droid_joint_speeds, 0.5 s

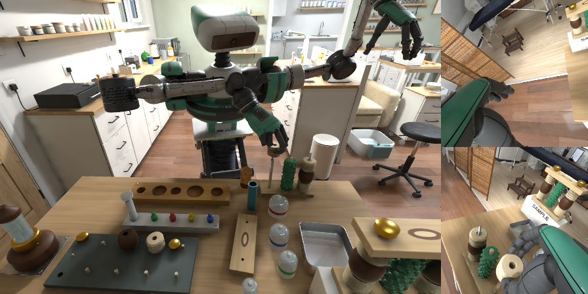R joints 110 31 -88 121 68 -63 82, 409 96 190, -7 30 -95, 92 39 5, 36, tips 14 21 124, 24 72 125, 6 72 125, -10 42 56, -22 42 51. L joints 162 84 -94 102 88 -116 30, 342 448 431, 0 0 -100, -95 -30 0, 96, tips 15 12 123, 21 -106 124, 4 -106 125, -13 -107 122, -28 -104 102. Torso joints 238. Base. Camera 949 -157 530, -85 13 -51, 17 99 -2

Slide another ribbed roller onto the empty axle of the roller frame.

[-0.07, 0.00, -0.05, 0.02, -0.11, 0.03, 0.04, 0.78, 0.000, 0.000, 0.000, 0.000, 0.000, 0.000, 0.000, 0.000, 0.000, 0.000, 0.000, 0.000, 0.000, 0.000, 0.000, 0.00, 0.00, 0.00, 0.00, 0.00, 0.00, 0.00, 0.00, 0.000, 0.000, 0.000, 0.000, 0.000, 0.000, 0.000, 0.000, 0.000, 0.000, 0.000, 0.000, 0.000, 0.000, 0.000, 0.000, 0.000, 0.000, 0.000]
